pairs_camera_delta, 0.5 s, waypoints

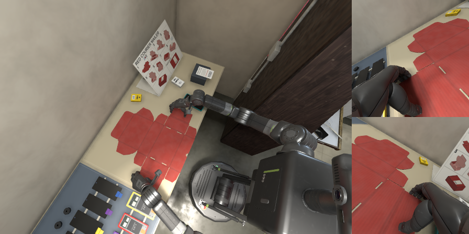R 15 -25 1088, -5 57 82, -92 -35 18, 82, tips 15 -1 124, 21 94 126, 4 96 125, -12 95 122, -27 96 107. L -175 346 927, 12 23 97, 91 37 -20, 82, tips 15 1 124, 21 -95 125, 4 -96 126, -12 -96 122, -28 -96 107. Base. Camera 1873, 2 -39 -92

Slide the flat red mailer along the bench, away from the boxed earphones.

R: position x=+75 y=+44 z=-15 rotation rx=-0.4 ry=+0.0 rz=-1.7 grip=-1 thumb thumb_x=+0 thumb_y=+0 thumb_z=+0 index index_x=+0 index_y=+0 index_z=+0 middle middle_x=+0 middle_y=-3 middle_z=+0 ring ring_x=+0 ring_y=+0 ring_z=+0 little little_x=+0 little_y=+0 little_z=+0 | L: position x=+78 y=+44 z=-15 rotation rx=-0.1 ry=+0.1 rz=-1.1 grip=-1 thumb thumb_x=+0 thumb_y=+0 thumb_z=+0 index index_x=+0 index_y=+0 index_z=+0 middle middle_x=+0 middle_y=+3 middle_z=+0 ring ring_x=+0 ring_y=+0 ring_z=+0 little little_x=+0 little_y=+0 little_z=+0
